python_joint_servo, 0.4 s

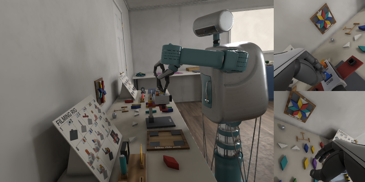R joints 119 63 -91 139 74 -106 105, 408 -278 286, 0 0 -100, 82 -57 0, 31, tips 15 24 124, 24 69 126, 7 70 125. L joints 109 11 -93 123 63 -99 115, 399 -14 226, 3 -2 -100, -100 -5 -3, 0, tips 15 -38 124, 23 -50 126, 5 -50 125. Torso joints 291. Base. Camera 454 1118 454, 10 -98 -19, -99 -8 -8
right.servo_j([2.084, 1.093, -1.587, 2.420, 1.297, -1.852, 1.830])
right.gripper.move(0.031)
right.move_thumb(0.015, 0.024, 0.124)
right.move_index(0.024, 0.069, 0.126)
right.move_middle(0.007, 0.070, 0.125)
left.servo_j([1.895, 0.183, -1.616, 2.154, 1.097, -1.732, 2.002])
left.gripper.move(0.000)
left.move_thumb(0.015, -0.038, 0.124)
left.move_index(0.023, -0.050, 0.126)
left.move_middle(0.005, -0.050, 0.125)
torso.move(0.291)
base.move(0.000, 0.000, 0.000)

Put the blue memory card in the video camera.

right.move_thumb(0.014, 0.024, 0.124)
left.servo_j([1.880, 0.182, -1.629, 2.162, 1.079, -1.730, 2.018])
left.move_thumb(0.017, -0.054, 0.118)
left.move_index(0.021, -0.042, 0.122)
left.move_middle(0.005, -0.043, 0.122)
